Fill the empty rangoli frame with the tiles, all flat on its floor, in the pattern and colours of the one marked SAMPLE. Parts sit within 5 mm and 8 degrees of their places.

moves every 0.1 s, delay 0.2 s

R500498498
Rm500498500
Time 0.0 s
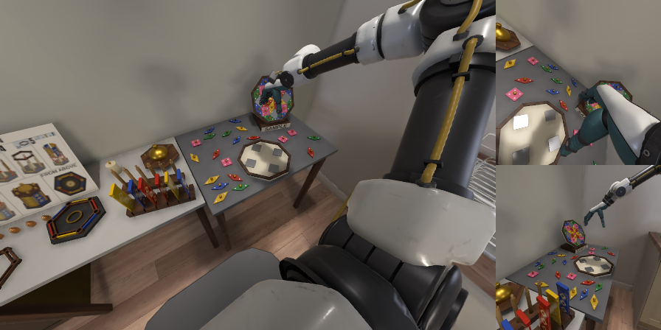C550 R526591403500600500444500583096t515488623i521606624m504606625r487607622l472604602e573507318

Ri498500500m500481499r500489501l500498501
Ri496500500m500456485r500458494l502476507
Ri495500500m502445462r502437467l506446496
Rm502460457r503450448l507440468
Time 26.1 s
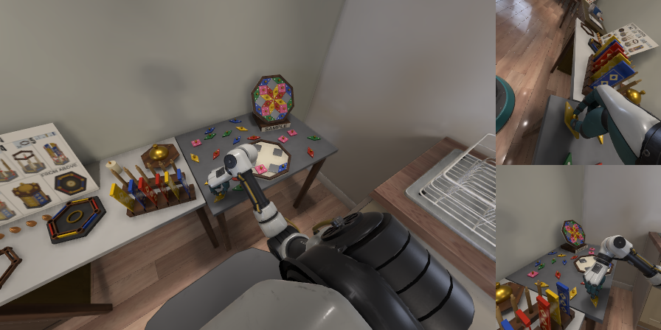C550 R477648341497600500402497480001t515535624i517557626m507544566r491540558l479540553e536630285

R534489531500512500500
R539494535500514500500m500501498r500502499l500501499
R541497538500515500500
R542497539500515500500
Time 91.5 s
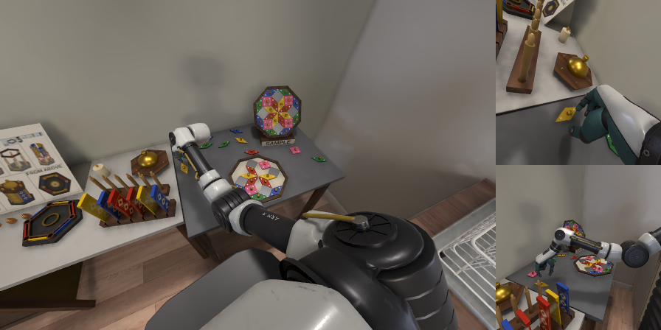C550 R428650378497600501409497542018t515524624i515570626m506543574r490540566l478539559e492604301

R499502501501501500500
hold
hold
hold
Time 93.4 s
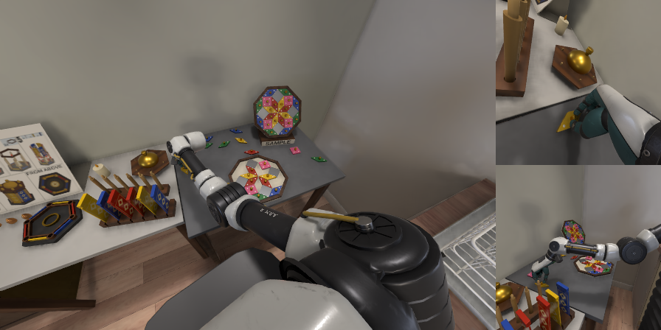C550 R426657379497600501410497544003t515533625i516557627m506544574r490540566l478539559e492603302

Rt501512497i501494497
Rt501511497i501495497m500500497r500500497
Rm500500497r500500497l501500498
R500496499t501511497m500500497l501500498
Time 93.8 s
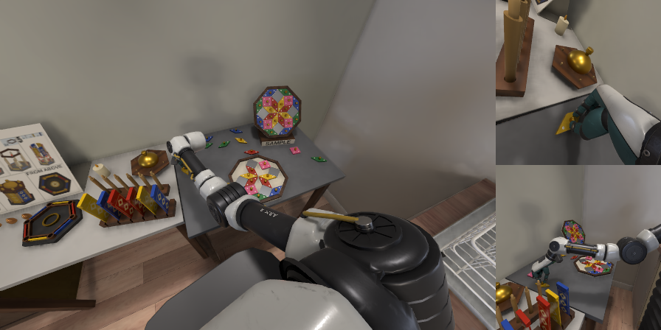C550 R426657378497600501410497544003t515531625i516553626m507544572r490540563l479539557e492603302

R500492499t501509498i501494498m500500497r500500497l500500498
R500486499t501505499i501496499m500500497l500500498
R500480498t501504499r500501499l500501499
R504476498500501500500m500500499r499502500l500501500
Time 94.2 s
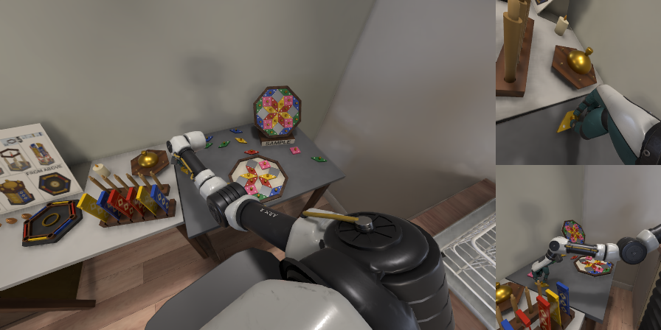C550 R426655378497600501410497544002t515533624i516557626m506544568r490540560l479539554e492603301

R512474496500503500500m500500501
R523478493500505500500
R534483490500507500500
R543489487500509500500
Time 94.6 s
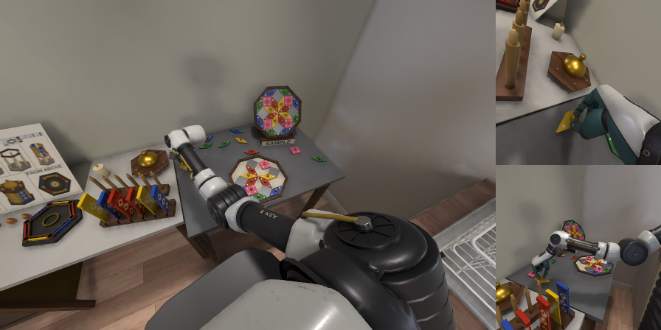C550 R429647378497600502412497547002t515533624i516557626m506544567r490541560l479540554e494607299

R550493486500511500500t500505499i500493498
R553497485499511499500t501506498i501492497m500500499
R553498485499511499500t501507498i501492497m500500498r500500499l500500499
R553499485499511499500t501509498i502492497m500500497r500501498l500501498
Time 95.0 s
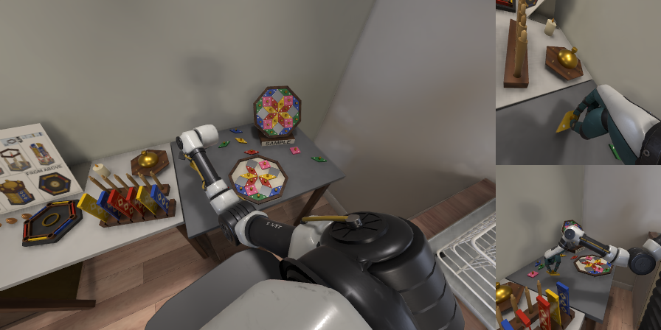C550 R450643373497600502420496560002t515533624i516556626m506544568r490542560l479540554e504619291

R554499485500512500500
R554499486500512500500i501492497m500501498r500501498l500501498
R554499486500512500500m500501498r500501498
R553499485499511499500
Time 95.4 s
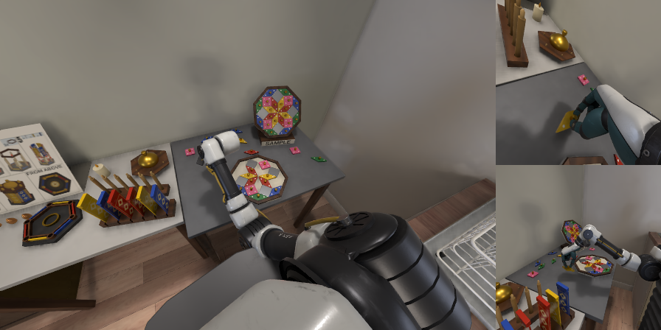C550 R469643368497600503429496570001t515533624i517556626m507544565r490542558l478541552e519628284

R554499485499511499500
R553499485500511500500t500507498
R553499486500512500500i501493498
R551500486500511500500t500504499i500496499m500499501r500499501l501499501
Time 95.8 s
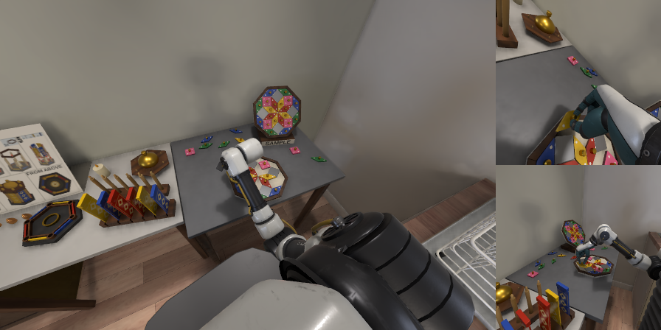C550 R491643363498600502441497581002t515533624i516556626m507545563r490543556l478542551e541632279

R548502487500510499500i501496499m500499503r500499502l501499502
R539505489500509499500t501504499r500499503l501499503
R528509491500507500500i501495498m500500503
R517512494500504500500
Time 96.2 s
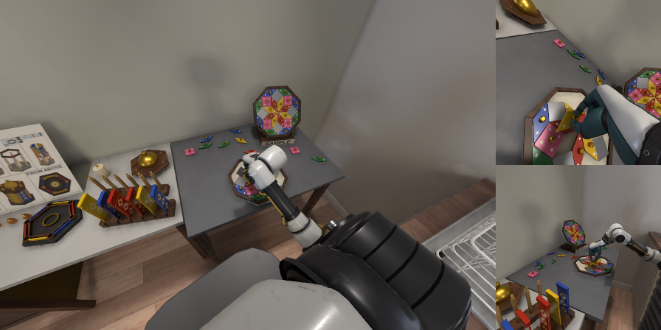C550 R512644358499600503455497589002t515533624i516557626m507544566r490542558l478541553e569626276

R507514497
R501511499
hold
R499500500
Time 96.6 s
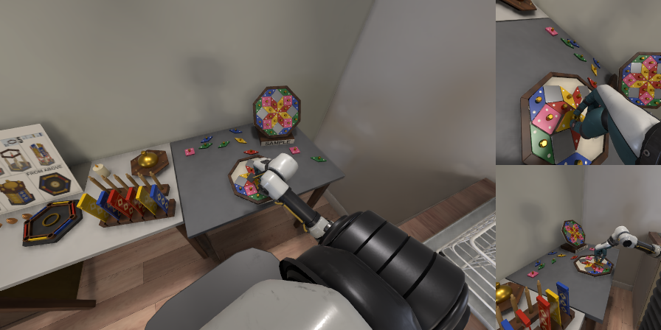C550 R517649356499600503458497591002t515533624i516557625m507544567r490542560l479541554e576624273

hold
hold
hold
hold
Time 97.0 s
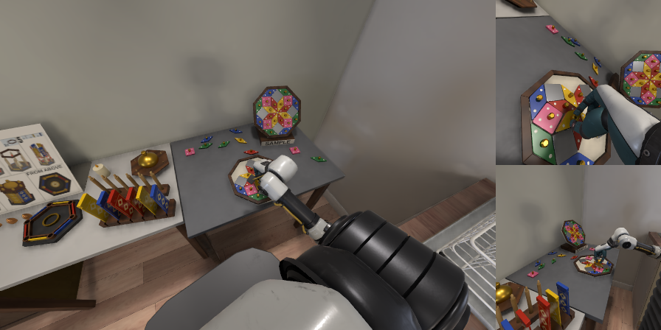C550 R517650356499600503458497591002t515533624i516557625m507544567r490542560l479541554e576624273

R498498500
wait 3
R499499498
R500500497500499500500
R500501497
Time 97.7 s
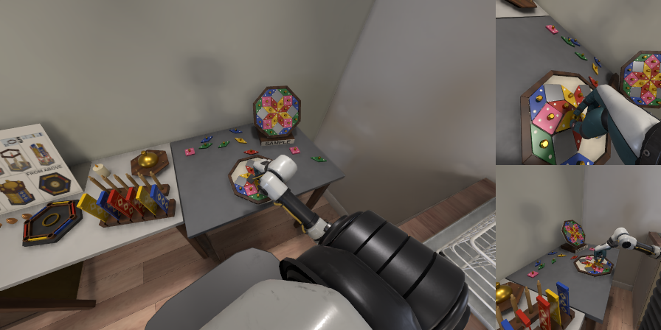C550 R517650357499600503458497591002t515533624i516557625m507544567r490542560l479541554e576624273

R500502498500499500500
R499505499
R499507499
R499507500
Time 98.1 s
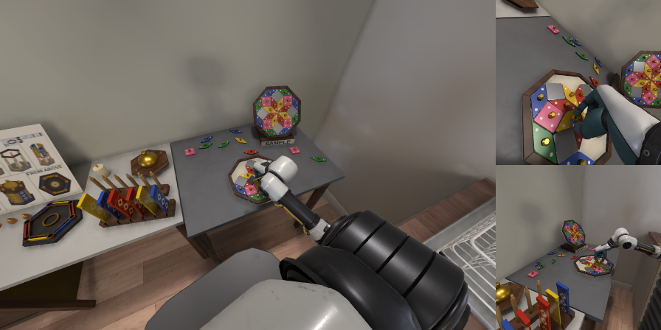C550 R517651356498600503457497590002t515533624i516557625m507544567r490542560l479541554e577624272

R499506500
hold
hold
hold
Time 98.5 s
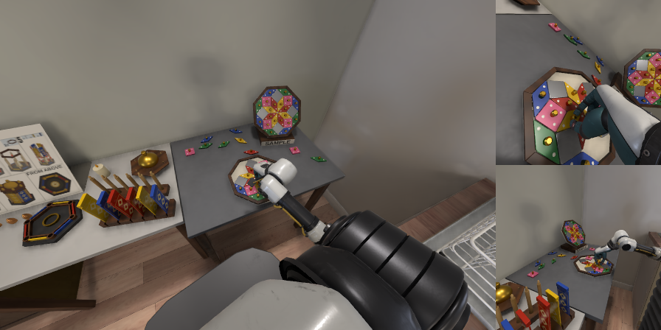C550 R517654356498600503457497590002t515533624i516557625m507544567r490542560l479541554e575625270

Rt500502499i500498499
Rt500501500i500499500
Rt500498500i500502500
Rt500496500i500504500
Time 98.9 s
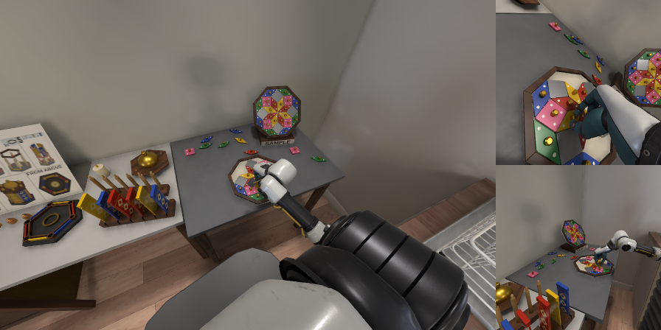C550 R517654356498600503457497590003t515533624i516557626m507544567r490542560l479541554e575625270

R499496499t500489500i499512500m500500502r500499502l500500501
R499492499t500492500i499511500r500498503l500499503
R499486500t500496500m500500502r500498503l501498503
R499481501i500502500m500500502r500499503l501499503
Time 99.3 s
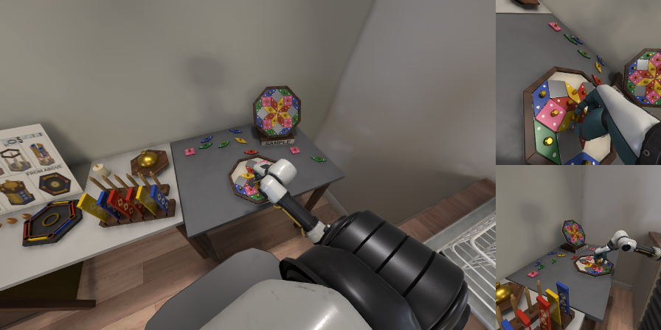C550 R517653356498600503457497590016t515524624i515567626m507544569r490541561l478540555e576625271

R502482507500503500500m500500502l500500502
R506486515500506500500m500500502r500500502l500500502
R511491527500510500500m500500502
R516493536500513500500m499500502r500501502
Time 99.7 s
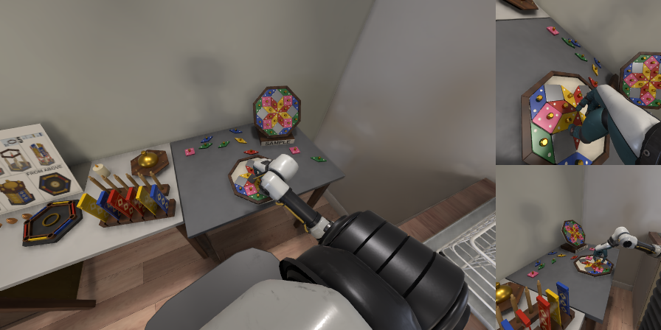C550 R518647359498600503461497592018t515524624i515570626m507544571r490540564l478539559e578622276

R522496543500517500500
R526497545500519500500m500500502
R529498546500520499500
R531498544500519499500
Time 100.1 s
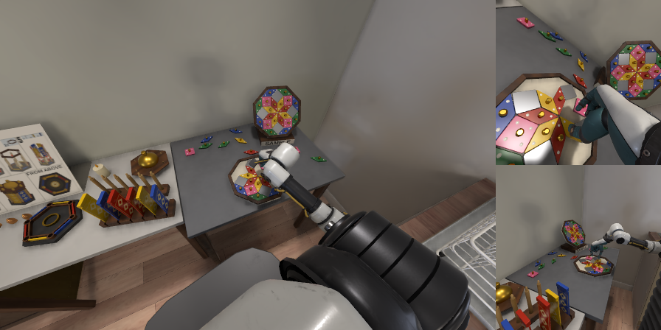C550 R525645373499600503478497597017t515524624i515570626m506544573r490540566l479539559e578618287

R533498542501519500500
R535499540501520500500
R538499538501520499500
R539498536500520499500
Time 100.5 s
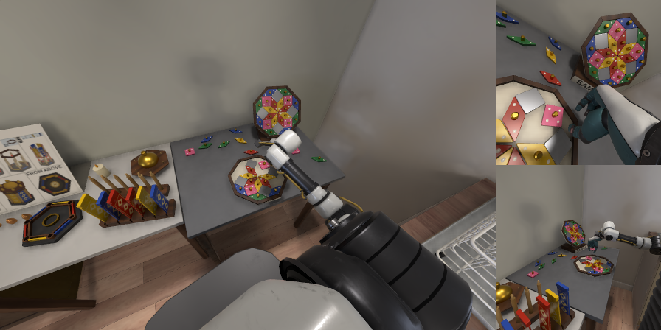C550 R538645390499600503504497600017t515524624i515570626m506544574r490541566l479539559e575615296

R542498534500519499500
R543499532501519500500
R541503527501518499500
R538508523501516499500
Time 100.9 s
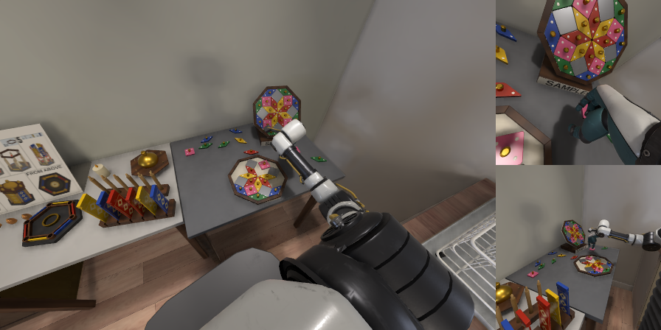C550 R556645407500600502534498594017t515524624i515570626m506544574r490541566l479539559e571610305

R529515517500512499500
R521520511500508500500
R510515504501504500500
R504506500501502499500
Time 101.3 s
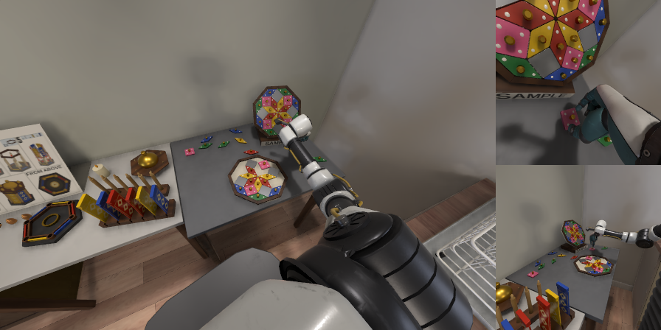C550 R569651415501600502551498586017t515524624i515570626m506544574r490541566l479539559e565608312

hold
hold
hold
hold
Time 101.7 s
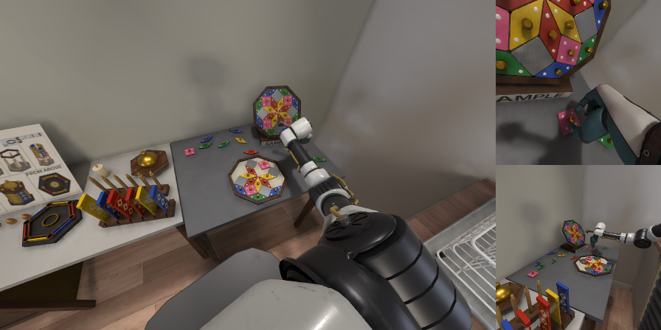C550 R570653415501600502552497585017t515524624i515570626m506544574r490541566l479539559e564608312

hold
R500497498
hold
hold
hold
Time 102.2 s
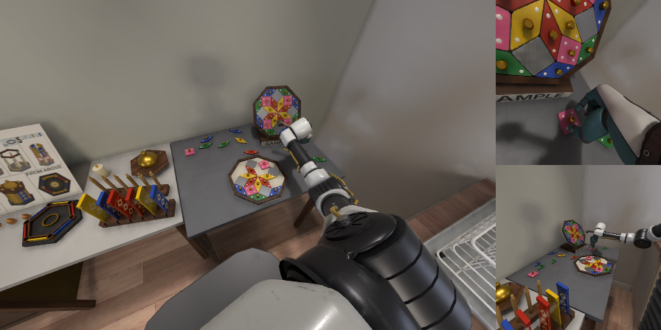C550 R570653415502600503552497585017t515524624i515570626m506544574r490541566l479539559e565608312

R500502499t500505500i500494500
R500506499
R499509499t500505500i500494500
R499507499t500504500i500494500
Rt499504500i500494500
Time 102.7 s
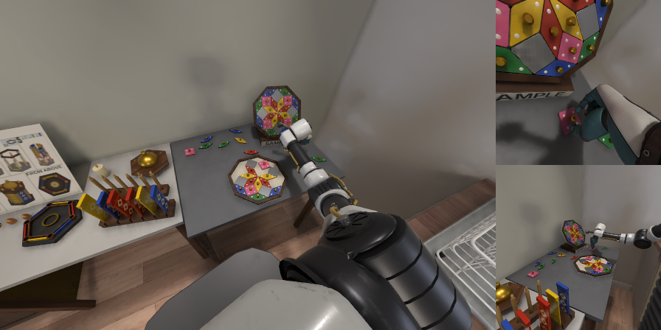C550 R570656415501600502552497585010t515529624i516564626m507544574r490541566l479539559e564609312

Rt500504500i501493500
R500498498t500504500i501493500
R500498498t500505500
Rt500504499i500495498m500500499r500500499
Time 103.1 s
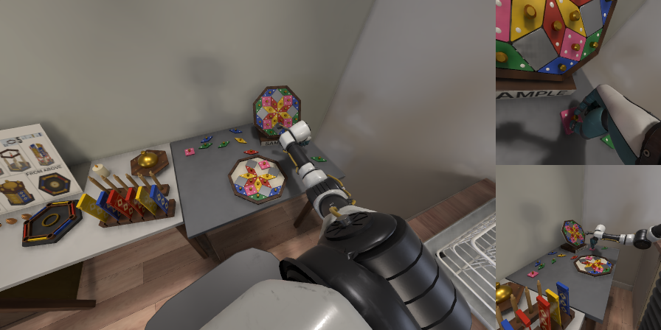C550 R570657415502600503552497585003t515533625i516557627m506544574r490541566l479539559e563609312

Rt501508497i502491496m500500497r500500497l500501498
Rl501500497
Rt501511497i502490497m500500497r500500497l501501497
Rm500500497r500500497l501501498
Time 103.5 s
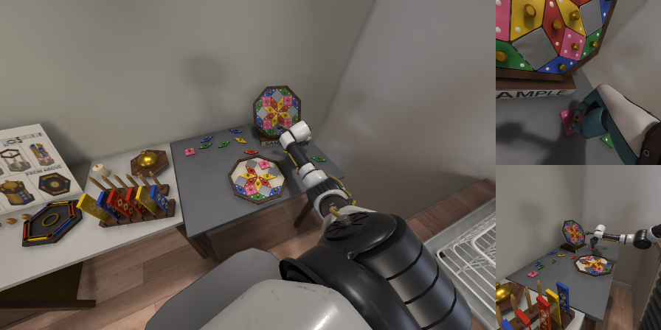C550 R570657415502600502552497585002t515533624i517556626m507544572r490541564l479539558e563609311

R500496498t501509498i501491498m500500497r500500497l500500498
R500492498t501506499i500493498m500500497r500500497l500500498
R500486499r500501498l500501498
R500480499l500501499
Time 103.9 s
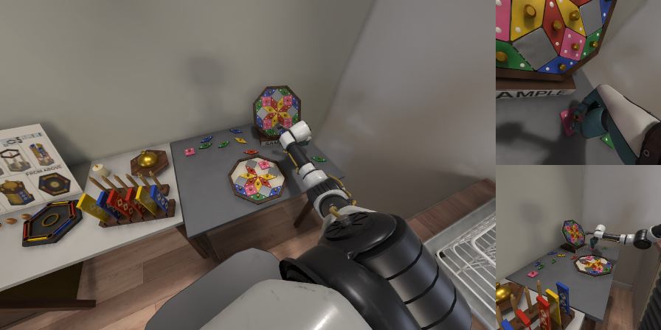C550 R570656415501600502552497585001t515533625i517556626m507544568r490540561l479540555e564609311

R498475495
R494473489
R488476480
R483481471
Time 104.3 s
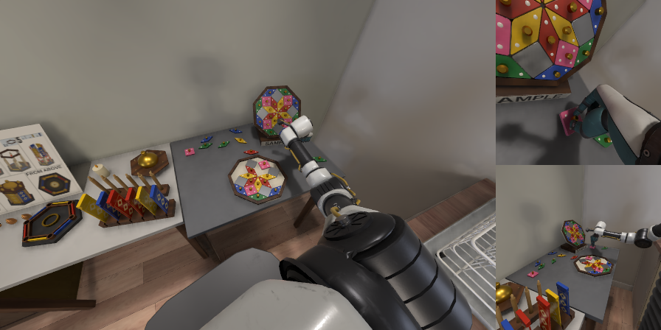C550 R569648414502600503552497585002t515533625i516556626m507544567r490541559l479541554e568608310

R478488463t501508498i501493498r500500501l500500501
R475493458t501509497i501492497r499500500
R473497455t501510497i501491497m500500499l500500499
R472498454499499500500i502490497m500500498r500501498
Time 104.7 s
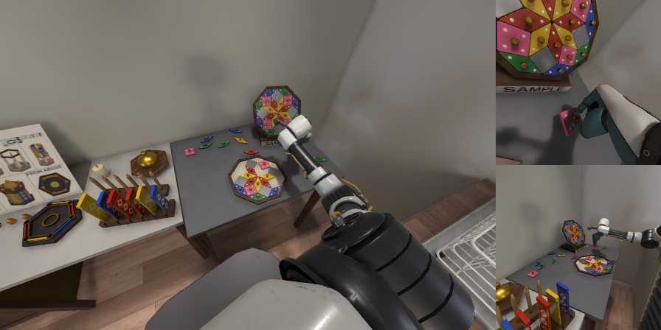C550 R561643401502600503552496585002t515533625i516556626m507544567r490541560l478541554e576610303

R472499454t502511497i502489496m500500497l500501498
R472499455r500501498
R472499455500499501500m500501498r500501498l500501498
R471499455
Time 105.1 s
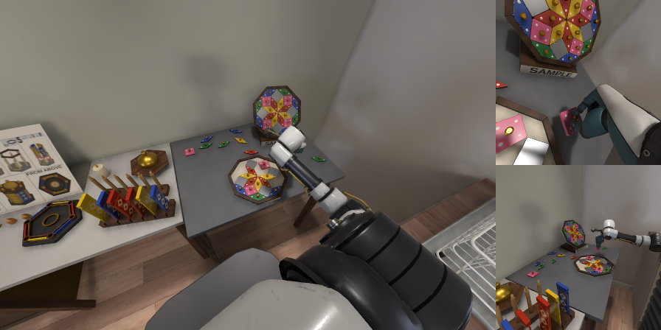C550 R551643383502600503551497586001t515533625i516556626m507544565r490542558l478542552e579615293

R473500456
R475502460
R479506467
R484510476
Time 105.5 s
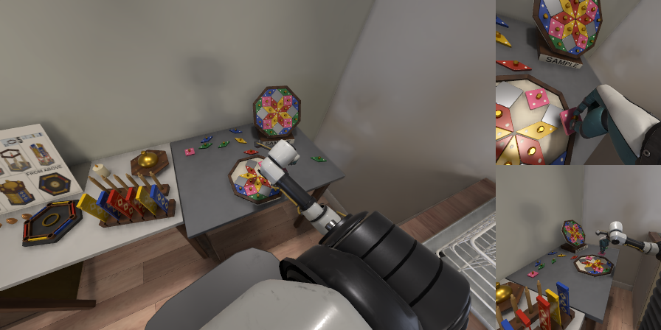C550 R540643365501600503551497586002t515533625i516556626m507545564r490543557l478542551e571624281

R490513485t501508498i501492498
R495514493t501506499i501494499m500499501r500499501l501499502
R498510498i501494498m500499503r500499502
Ri501493498r500499503l501499503
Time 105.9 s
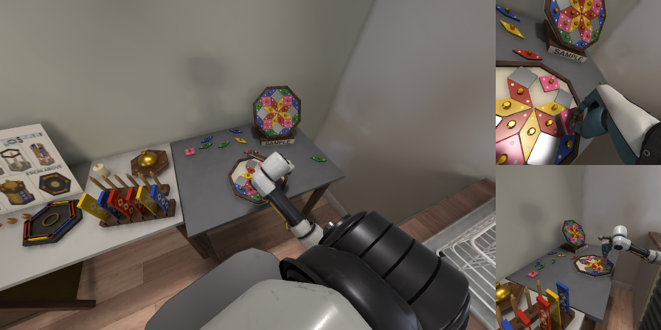C550 R536648359501600503551497586002t515533625i516556627m507545564r490543557l478542551e564629272

R499500499t501507498m500500503
hold
hold
hold
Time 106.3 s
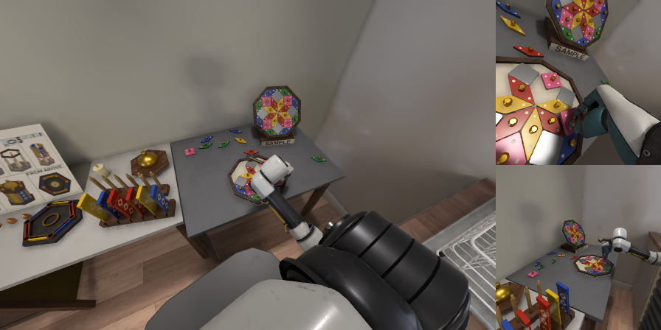C550 R536650358501600503551497586002t515533625i516556627m507544567r490542560l479541554e563630271

hold
R499499500
R499499501
hold
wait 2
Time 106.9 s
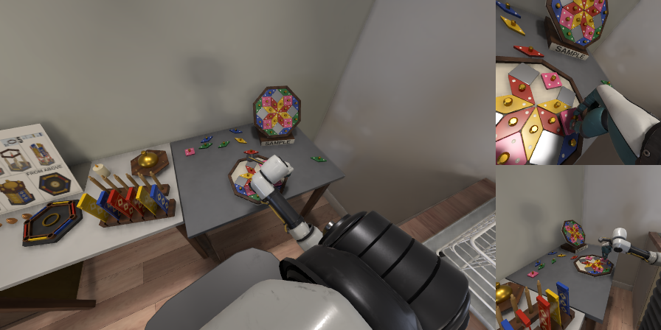C550 R536650359501600503551497586002t515533625i516556627m507544568r490542560l479541554e563630272

R499500500500497500500
R499503500500494500500
R499506499
R500508499
R499507499
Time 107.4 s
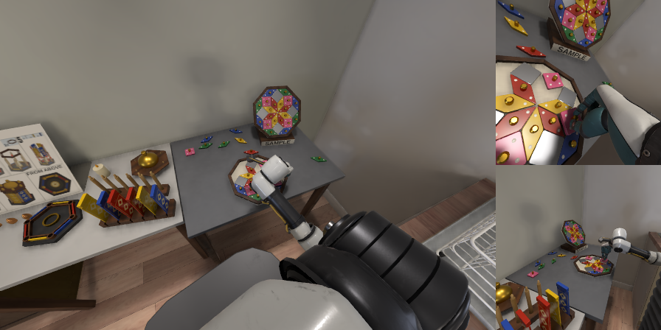C550 R536651359501600503546497589002t515533625i516556627m507544568r490542560l479541554e566629271

R499506500
hold
hold
hold
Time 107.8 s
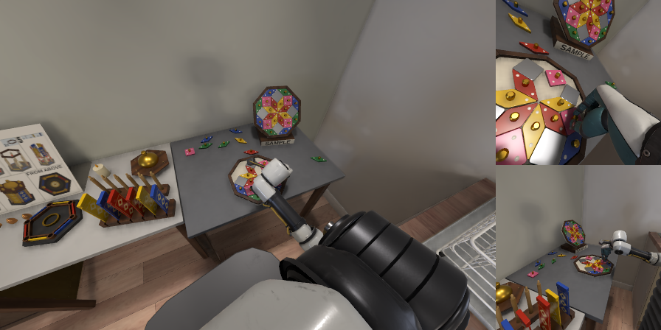C550 R536654359501600503546497589002t515533625i516556627m507544568r490542560l479541554e565629270

Rt500503499i500497499
Rt500501500i500499500
Rt500498500i500502500
R499498499t500496500i500504500
R499495499t500490500i498516500m500500502r500499502l500499501
R499491500t500490500i499515499r500500502l500499503
R499486500t500495500i499508499m500500502r500500503l500499504
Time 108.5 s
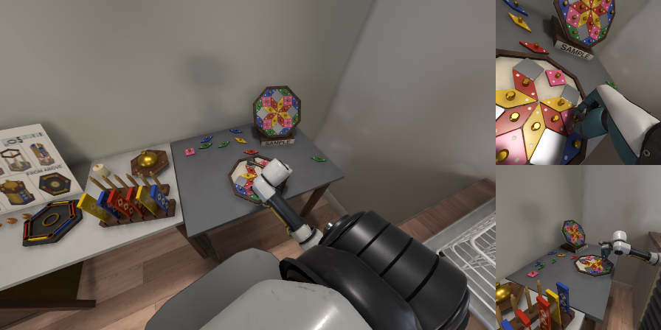C550 R536654359501600503546497589007t515530625i516559627m507544568r490542560l479541554e565629270

R499482501t500500499m500500502r500500502
R502483507500501500500i500498499m500500502r500500502
R506486516500502499500m500500502r500500502l500500501
R511491527500504499500i500499500m499500502
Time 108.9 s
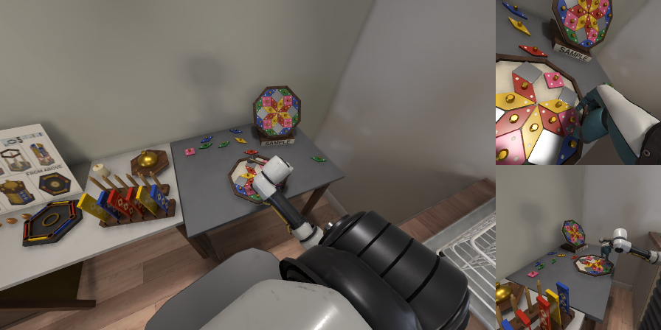C550 R536648360501600503546497589018t515524624i515570626m507544571r490541563l478539558e566628274

R516492536500506500500l501500501
R522495542500507500500m500500502r500499501
R528497544500507500500
R533498542500508500500r500499501
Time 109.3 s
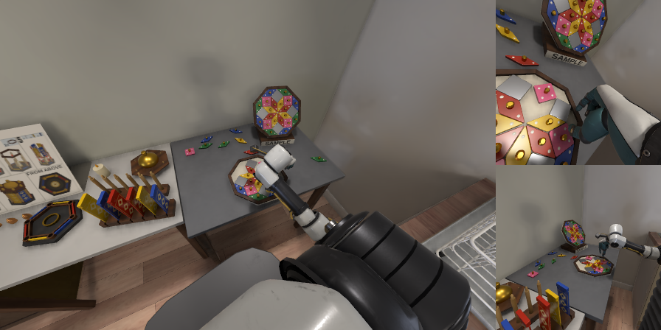C550 R543645373501600502553497585018t515524624i515570626m506544573r490541565l479539559e570623286

R537498539501509500500m500500501
R542498535501509500500
R545498530501508500500
R548498524501509499500
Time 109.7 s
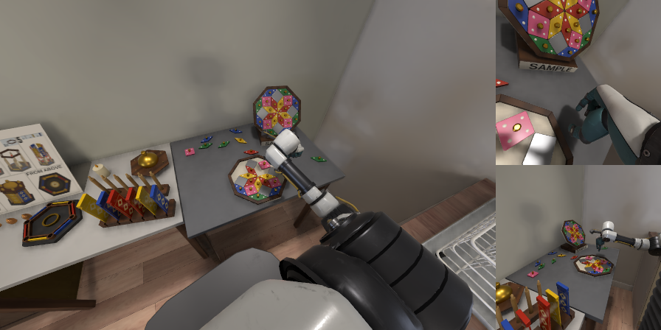C550 R557646390501600502562498578017t515524624i515570626m506544574r490540566l479539559e576614297

R551498519501509499500
R552498512500508500500
R554498508500508500500
R551502503500507500500
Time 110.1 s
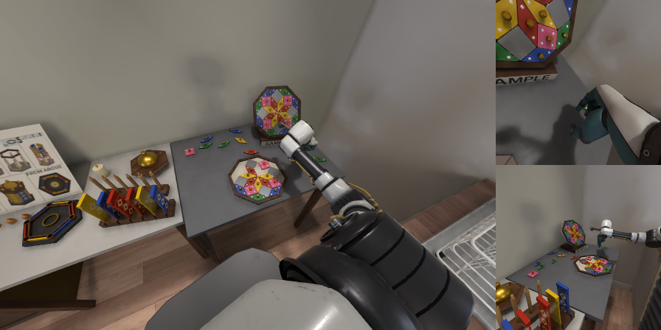C550 R575646398502600502570497571017t515524624i515570626m506544574r490540566l479539559e584605302

R545507500501506499500
R534515497501505499500
R524520497
R513515497500502500500
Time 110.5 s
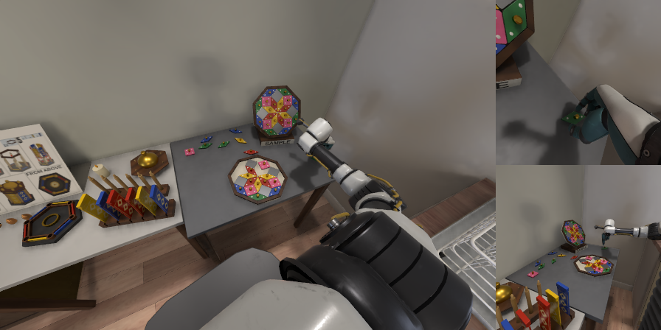C550 R594648400502600502576497565017t515524624i515570626m506544574r490540566l479539559e590598302

R504505498
hold
hold
hold
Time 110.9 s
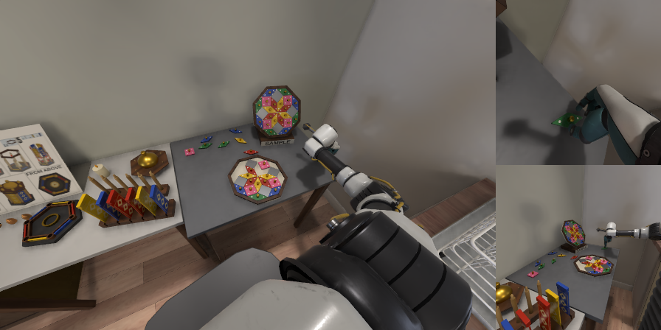C550 R599653399502600502578497562017t515524624i515570626m506544574r490540566l479539559e590599301

hold
hold
R500497499
hold
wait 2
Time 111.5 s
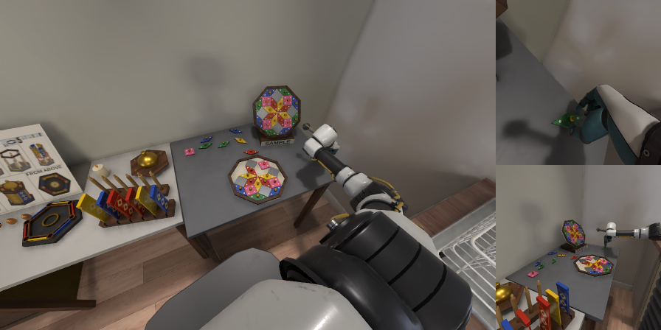C550 R599653400502600502578497563017t515524624i515570626m506544574r490540566l479539559e590599301

R499503499t500504501i500494500
R499507499
R499509499t500504500i500494500
R499507499t500506500i501494500
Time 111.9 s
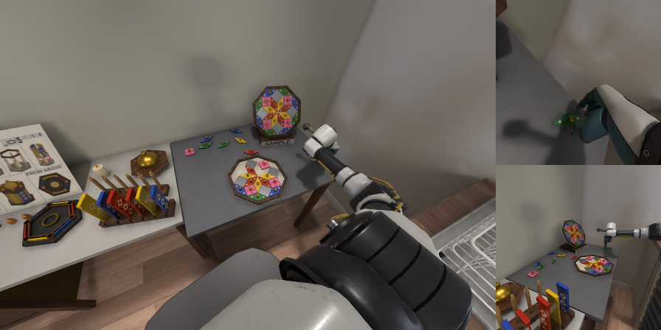C550 R599655400502600502578497563013t515527625i515566626m506544574r490540566l479539559e589600301

Rt500506500i501494500
Rt500505500i501494500
R500498499t500506500i501494500
Rt500504500i500497500
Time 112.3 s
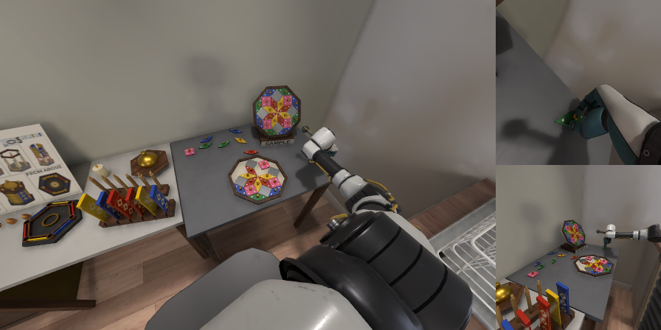C550 R599657400502600502578497563003t515533625i516559626m506544574r490540566l479539559e587602301

Rt500505498i500495498m500500499r500500499
Rt500509496i501491496m500500497r500500497l500500498
Rt501509496i502490496
Rt501510497m500500497r500500497l501500497
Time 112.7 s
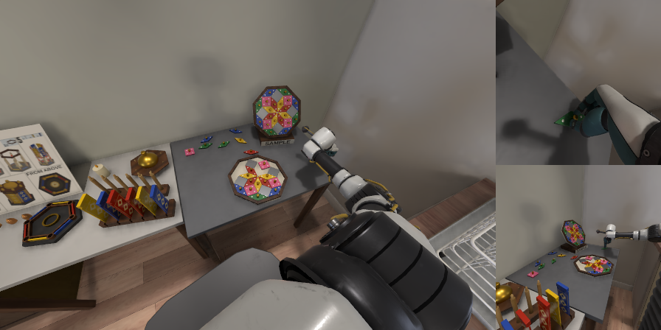C550 R599657400502600502578497563001t515534624i516557626m506544573r490540565l479539559e587602301

Rm500500497r500500497
R499495499m500500497r500500497l501500498
R499492499m500500497r500500497l500500498
R500487499
